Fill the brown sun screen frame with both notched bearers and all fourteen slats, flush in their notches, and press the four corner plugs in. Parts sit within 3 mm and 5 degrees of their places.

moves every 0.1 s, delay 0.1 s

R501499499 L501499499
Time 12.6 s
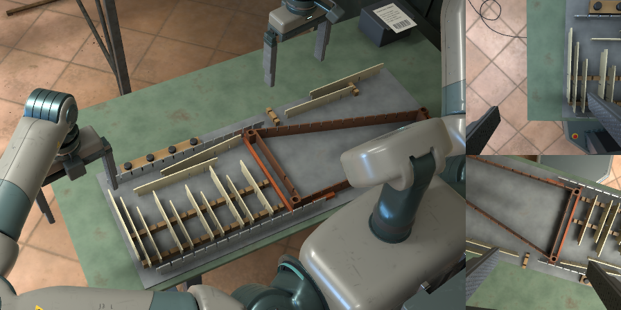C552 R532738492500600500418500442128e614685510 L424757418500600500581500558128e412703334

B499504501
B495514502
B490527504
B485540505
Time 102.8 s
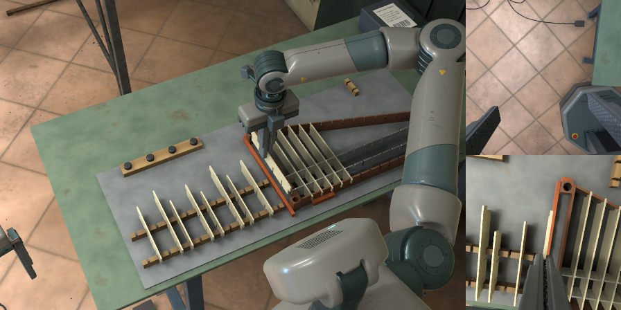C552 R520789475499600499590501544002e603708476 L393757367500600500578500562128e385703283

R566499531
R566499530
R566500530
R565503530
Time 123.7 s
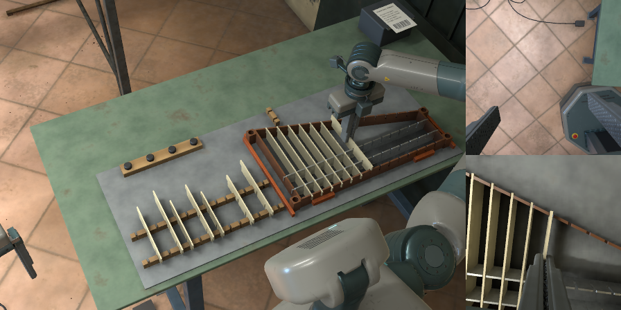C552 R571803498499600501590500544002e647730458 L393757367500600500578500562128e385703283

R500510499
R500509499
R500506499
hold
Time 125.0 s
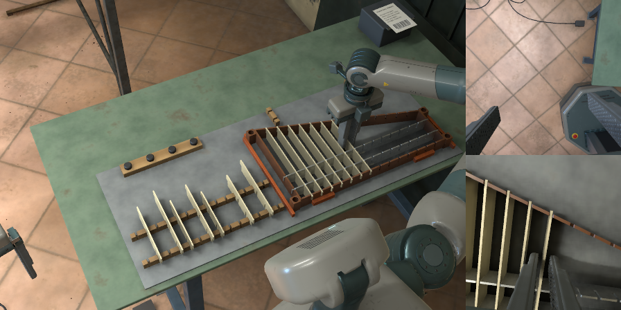C552 R571808498499600501590500544016e647731458 L393757367500600500578500562128e385703283

R489466493e494488504
R477462487e486479509
R460468479e474474517
R447477472
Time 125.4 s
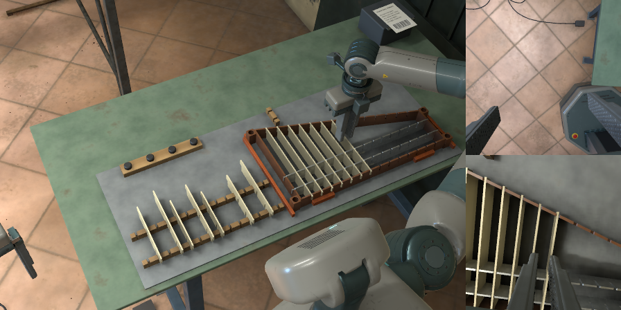C552 R567798496499600502590500544016e646729459 L393757367500600500578500562128e385703283

R439488468
R435494465
R435498465e444474527
R434498464e439476526
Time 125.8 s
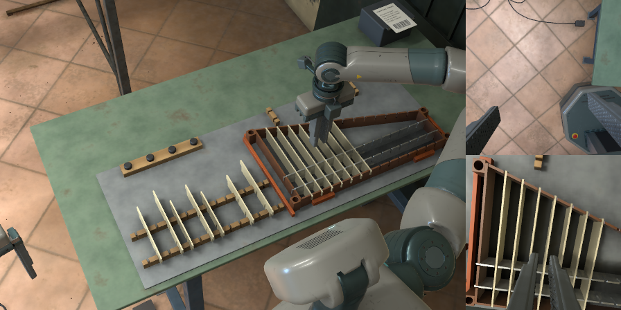C552 R548794486500600502590499544016e633720466 L393757367500600500578500562128e385703283

R434499464e437475523
R434499465e433478521
R434500465499500501500e430481518
R434499465e428483515
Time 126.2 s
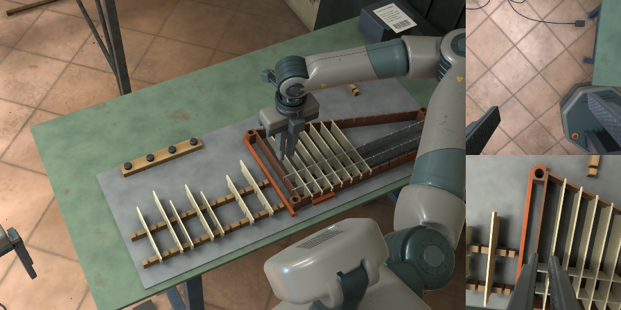C552 R527794475500600502590499544016e614712474 L393757367500600500578500562128e385703283

R434499465e426485511
R433499465e425487508
R434499465e424490504
R434499465e424492500
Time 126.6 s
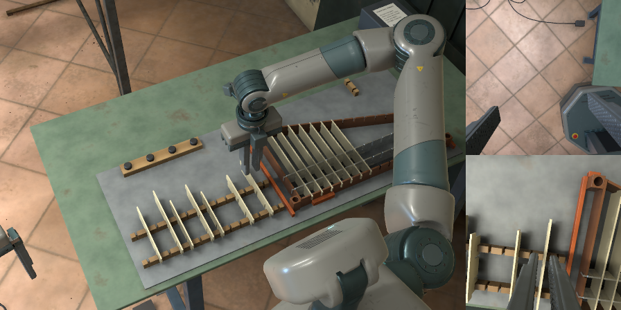C552 R509794466500600501590499544016e591707477 L393757367500600500578500562128e385703283

R434499465e425493496
R434499465e425495492
R434499465e426497489
R435500465e428500486
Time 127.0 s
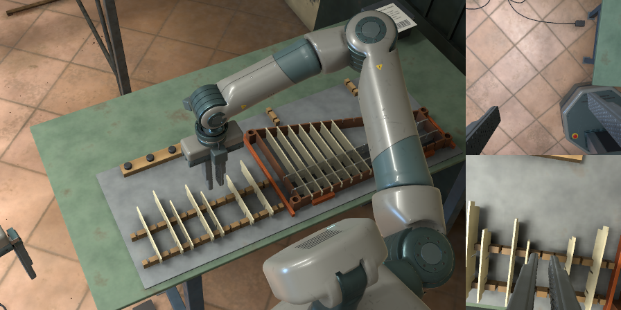C552 R488794455500600501590500544016e567703476 L392757367500600500578500562128e385703283

R438503467499500501500e432504484
R443506469
R455513476
R468517482
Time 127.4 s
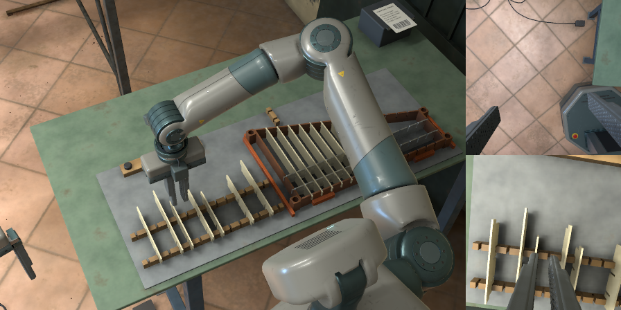C552 R466795443500600500590500544016e545704471 L392757367500600500578500562128e385703283

R482515490
R492509495
hold
hold
